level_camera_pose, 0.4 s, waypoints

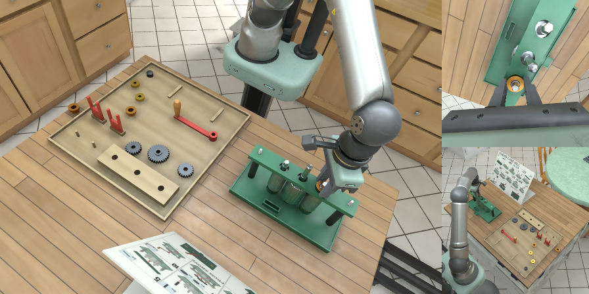R 299 575 323, 0 100 0, 5 0 100, 30. Base. Camera 718, 8 81 58, 99 -10 0
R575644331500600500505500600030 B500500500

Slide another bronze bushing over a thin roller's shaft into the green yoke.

R575644331500600500505500600043
